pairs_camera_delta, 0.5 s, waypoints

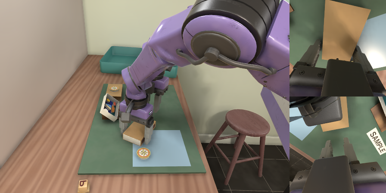R 25 37 724, -5 86 51, -89 -27 37, 30. L -31 128 656, -4 86 51, 89 26 -37, 80. Base. Camera 466, 5 -86 -51

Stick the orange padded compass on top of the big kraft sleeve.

R: position x=-1 y=-76 z=-26 rotation rx=+0.0 ry=+0.1 rz=+0.0 | L: position x=+13 y=-13 z=-46 rotation rx=+0.1 ry=+0.0 rz=+0.0 | base forward=+0 left=+0 turn_left=+0.0
